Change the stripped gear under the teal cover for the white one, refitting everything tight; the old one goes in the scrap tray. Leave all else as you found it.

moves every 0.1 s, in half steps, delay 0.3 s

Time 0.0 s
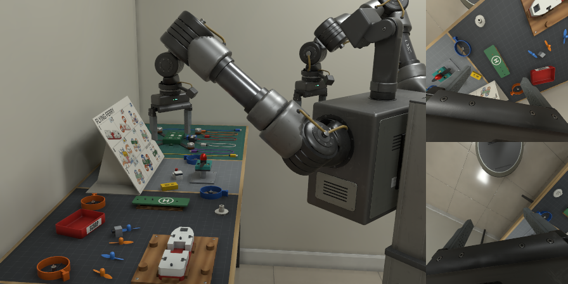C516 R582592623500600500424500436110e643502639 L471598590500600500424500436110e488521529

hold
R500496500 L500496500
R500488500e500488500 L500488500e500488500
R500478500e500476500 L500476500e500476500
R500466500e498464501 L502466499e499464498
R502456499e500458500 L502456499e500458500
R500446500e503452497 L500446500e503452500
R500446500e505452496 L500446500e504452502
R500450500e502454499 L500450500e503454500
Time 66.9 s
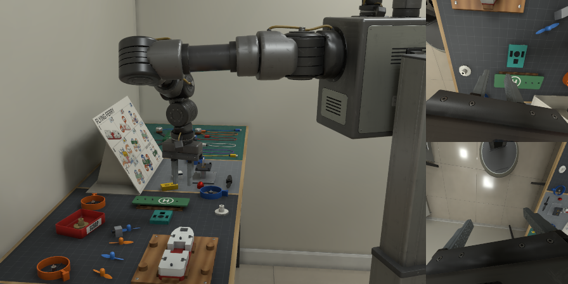C516 R625542624500600500404500472110e687451615 L487631577500600500404500529034e460535530

L566550518
L544560513500504500500
L520552506
L507536501
L502518499
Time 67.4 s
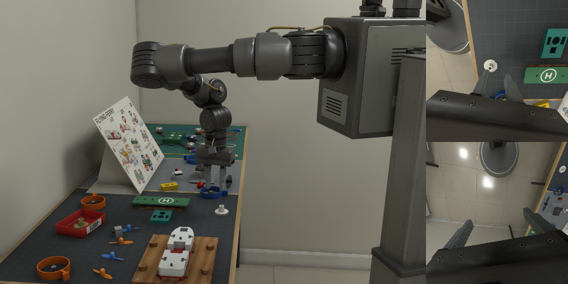C516 R625542625500600500404500472110e687451615 L506639583500600500406500533034e463539549

hold
L500500500
hold
hold
L509512500500474500500
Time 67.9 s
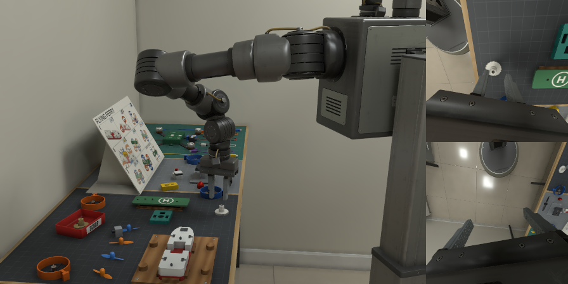C516 R625542624500600500404500472110e687451615 L508646583499600500406500534034e465545553

L516524501502448499500
L514532502502432499500
L508534503499434498500
L503528501499458498500e505514506
L500518500500482500466
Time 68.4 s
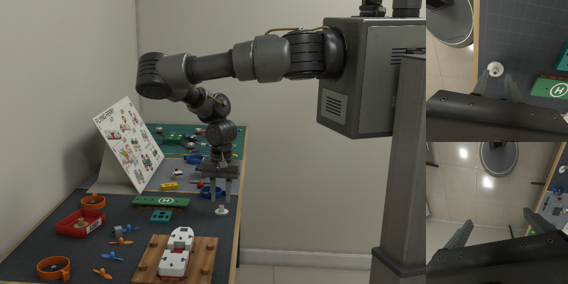C516 R625542625500600500404500472110e687451615 L510650583500600500400500505034e466548554

L500508500
hold
hold
hold
hold
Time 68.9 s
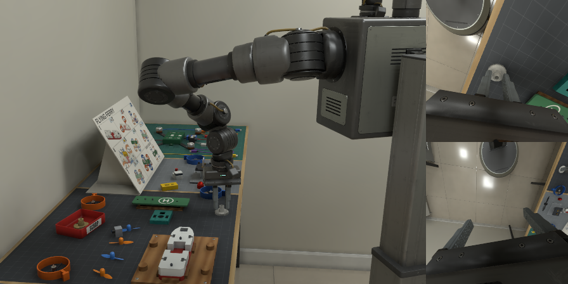C516 R625542625500600500404500472110e687452615 L510654584500600500401500485014e467551556

hold
L500500500
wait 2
L500490500
L500478500
L500462500
L499446503
L497426512500498500500
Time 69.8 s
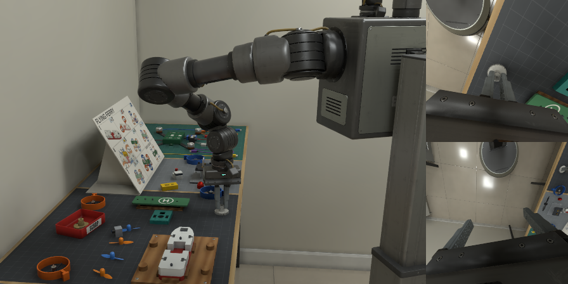C516 R625542625500600500404500472110e687452615 L510652584500600500401500486013e467549555

L496410524500496500500
L491414542500494500500
L487428561498494501500e505452531
L483454581498492501500e512462545
L481474595500490500500e518474553
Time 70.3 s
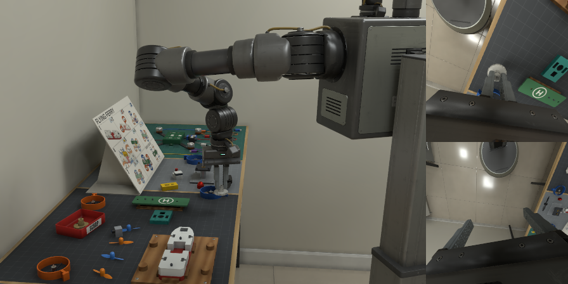C516 R625542624500600500404500472110e687452615 L509634588500600501401500483013e465539555

L479492605500488500500
L477496610500488500500
L477498610500488500500
L477500610503488501500
L478500610503488501500
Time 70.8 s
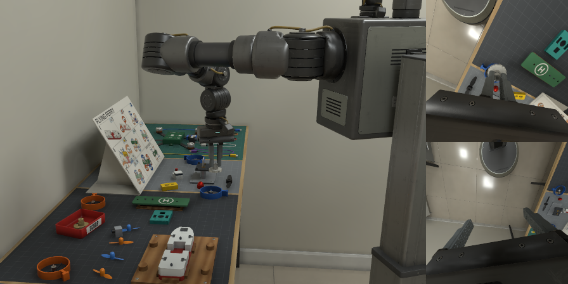C516 R625542625500600500404500473110e687452615 L504627610500600500403500476013e468534565

L478500610501488502500e552498573
L477500610501488502500e560498576
L478502608501488502500e568504579
L479506596501490502500e571512571
L483510581501492502500e572514564
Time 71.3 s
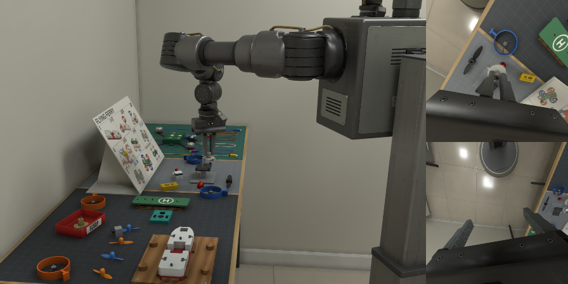C516 R625542624500600500404500472110e687452615 L499627638501600500406500465013e479534583

L487514552501494502500
L492516530
L495510513
hold
hold
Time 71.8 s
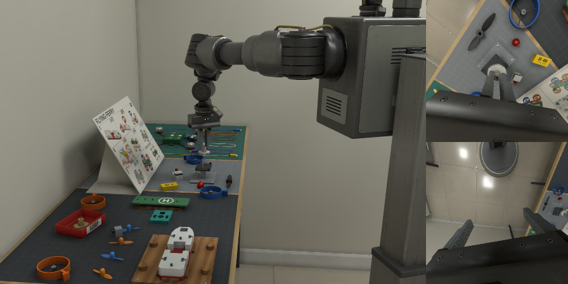C516 R625542625500600500404500472110e687451615 L494629658500600500409500458013e497537602

hold
hold
L502510499
L499518498
L499524498
L500524500
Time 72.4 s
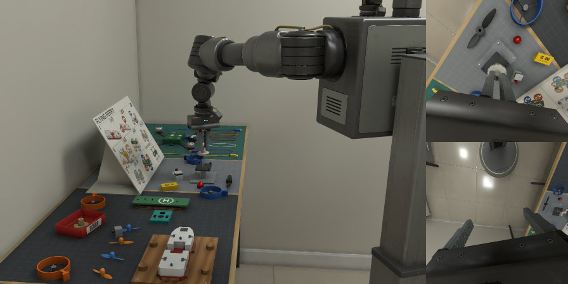C516 R625542625500600500404500472110e687451615 L494630659500600500409500458013e498538602

L500520500
L500512500
L500506500500498500500
hold
hold
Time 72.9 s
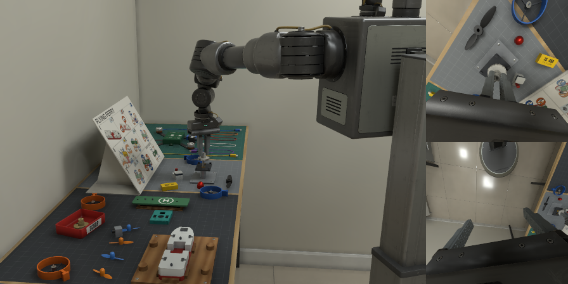C516 R625542625500600500404500472110e687451615 L494635659500600500409500458013e500541603

hold
L500512500
L500526500
L502530499
L500524500
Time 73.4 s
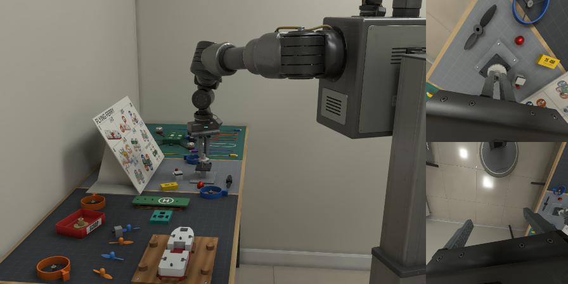C516 R625542625500600500404500472110e687451615 L494636659500600500410500457013e500542603

L500516500
L499510498502500499521
hold
L500502500500500500500
hold
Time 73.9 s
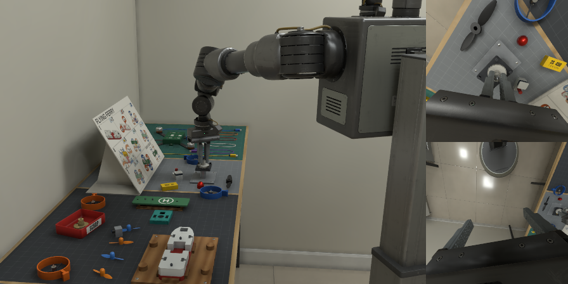C516 R625542625500600500404500472110e687451615 L494642659500600500410500457013e502546604

hold
hold
hold
hold
L500484496500502500539
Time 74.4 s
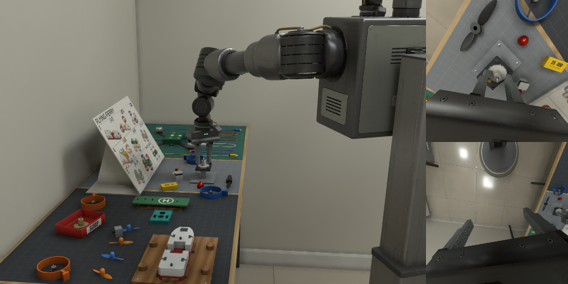C516 R625542625500600500404500472110e687451615 L494643659500600500410500457034e502547604

L498466490
L490450469500506500500
L482446447500510500500
L471460419500514500500e412456426
L465476402500516500500
L463492389499518498500
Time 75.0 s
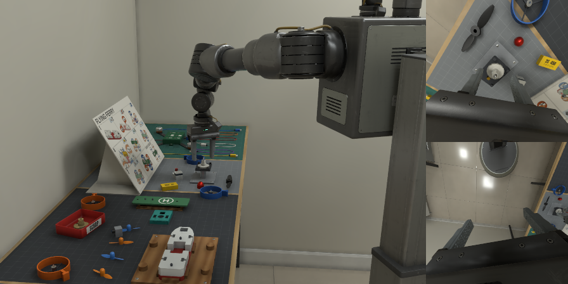C516 R625543625500600500404500472110e687451615 L493636655500600500408500460073e492540597

L463498389499518498500
L464500391499518498500
L464500391500518500500
L463500389500520500500e452486397
L463500389497520499500
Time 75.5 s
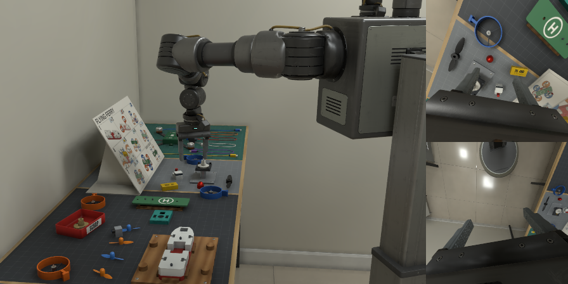C516 R625542624500600500404500472110e687451615 L484631630500600501403500474073e472535573

L462500392497518499500
L461502388500518500500
L462502392500518500500
L464504391500518500500
L466516399500518500500
